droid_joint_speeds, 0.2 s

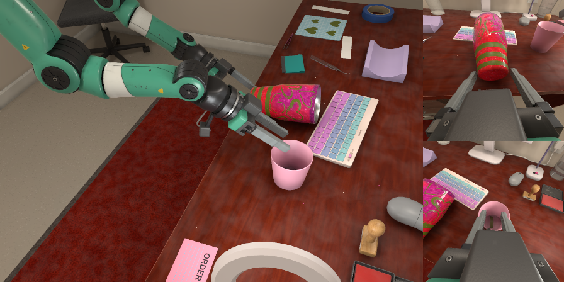R joints -10 17 71 1 -39 -1, 531 -108 131, 74 13 -66, 18 -98 0, 34. L joints -3 0 59 99 -11 -96, 426 132 43, 85 -24 -48, -19 -97 14, 80. Torso joints 446. Base. Camera 538 -650 675, -21 67 -71, 97 23 -7

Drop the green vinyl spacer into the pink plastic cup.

[-0.03, -0.41, 1.08, -0.09, -0.44, 0.10, 0.58, 0.21, -0.65, 1.05, -1.69, -0.26, 1.63, 0.00, 0.000, 0.000, 0.000, 0.00]
